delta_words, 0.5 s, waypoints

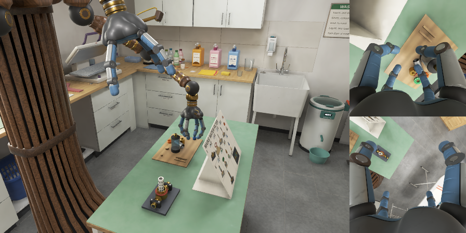R -101 200 680, 31 94 -15, -50 3 -87, 195, tips 0 -110 179, 109 0 179, 0 109 179, -109 0 179. L 98 726 1257, 0 97 -23, -50 -20 -84, 65, tips 0 43 179, 42 0 179, 0 -42 179, -42 0 179. Base. Camera 847, 0 43 90, 100 0 0

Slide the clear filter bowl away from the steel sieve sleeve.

R near 1t500500500i500500500m500500500r500500500 L left 76 up 49 away 4 tipaway 11 cw 13 tipright 2 open 1t500500500i501500500m500499500r499500500 B500500500
